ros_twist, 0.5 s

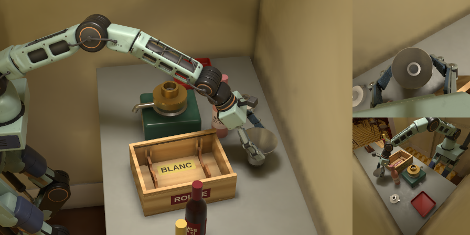R 829 -211 97, 59 -15 -79, -25 -97 -1, 114. Base. Camera 407 -1457 1373, 9 73 -67, 99 -12 1

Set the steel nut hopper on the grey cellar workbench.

twist: {linear: {x: 0.001, y: 0.000, z: -0.008}, angular: {x: 0.00, y: 0.00, z: 0.00}}
gripper: {position: 0.105}
cmd_vel: {linear: {x: 0.000, y: 0.000}, angular: {z: 0.000}}
